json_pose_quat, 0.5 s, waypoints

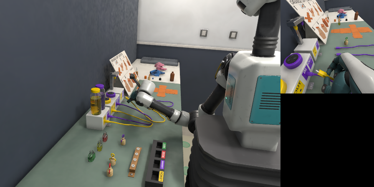R 527 -400 77, 66 -7 -75, -17 -98 -5, 0, tips 17 36 106, 19 53 108, 6 45 63, -10 43 56, -22 42 51. Base. Camera 295 685 573, 14 -92 -37, -98 -17 5
{"arm": {"position": [0.527, -0.400, 0.077], "rotation": [0.006, 0.930, -0.088, 0.356], "gripper": 0.000, "thumb": [0.017, 0.036, 0.106], "index": [0.019, 0.053, 0.108], "middle": [0.006, 0.045, 0.063], "ring": [-0.010, 0.043, 0.056], "little": [-0.022, 0.042, 0.051]}, "base": [0.000, 0.000, 0.000]}

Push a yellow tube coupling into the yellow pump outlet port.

{"arm": {"position": [0.539, -0.372, 0.081], "rotation": [-0.030, 0.919, -0.018, 0.392], "thumb": [0.019, 0.047, 0.100], "index": [0.021, 0.044, 0.102]}, "base": [0.000, 0.000, 0.001]}
